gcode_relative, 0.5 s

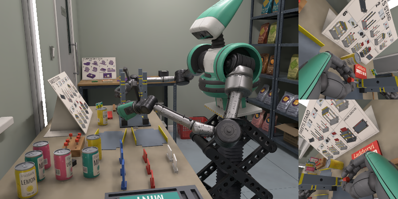R 525 -315 950, -4 99 -9, 91 0 -42, 6, tips 15 35 124, 24 55 125, 6 57 125, -10 43 57, -22 42 51. L 528 2 947, -3 -100 -5, -91 1 42, 6, tips 15 -35 124, 24 -55 126, 6 -55 125, -10 -43 56, -22 -42 51. Base. Camera 588 1253 1229, -14 -97 -20, -99 15 -2

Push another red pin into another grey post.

T1 G91 G1 X0.0 Y0.0 Z0.0 A0.0 B0.0 C0.0 S0.0
T2 G91 G1 X-0.3 Y-9.1 Z-0.6 A-1.0 B0.0 C1.2 S0.0
